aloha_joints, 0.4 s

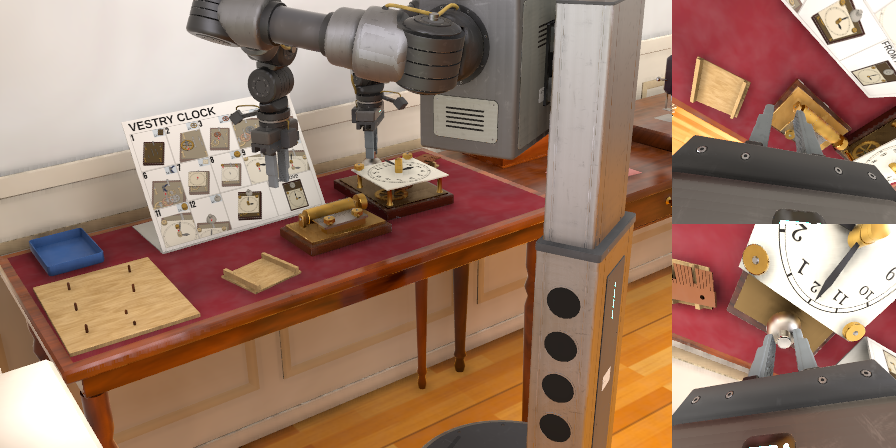R joints 88 36 -108 95 -71 -3 130, 527 -284 93, 0 0 -100, -32 95 0, 26. L joints 101 12 -117 98 -64 7 -1, 512 109 151, 0 0 -100, 7 -100 0, 29. Torso joints 772. Base. Camera -534 1372 738, 53 -75 -39, -82 -56 -5
[1.755, 0.215, -2.037, 1.716, -1.123, 0.116, -0.016, 0.27, 1.540, 0.628, -1.893, 1.657, -1.233, -0.057, 2.263, 0.23, 0.772, 0.000, 0.000, 0.000]

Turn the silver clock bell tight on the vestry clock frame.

[1.753, 0.214, -2.038, 1.715, -1.122, 0.114, -0.017, 0.27, 1.599, 0.612, -2.006, 1.673, -1.149, -0.021, 1.367, 0.30, 0.773, 0.000, 0.000, 0.000]
